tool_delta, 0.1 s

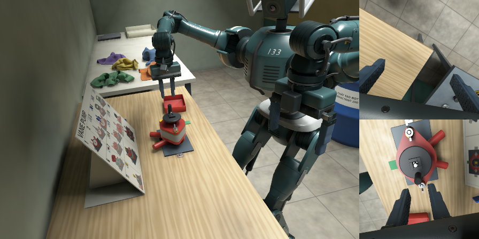R -79 419 949, 0 100 1, -97 0 -24, 30. L 232 335 483, 0 100 0, 50 0 -86, 110. Base. Camera 624, -4 49 87, 100 8 0

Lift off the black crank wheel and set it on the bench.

R505499541500500500500 L500500500 B500500500
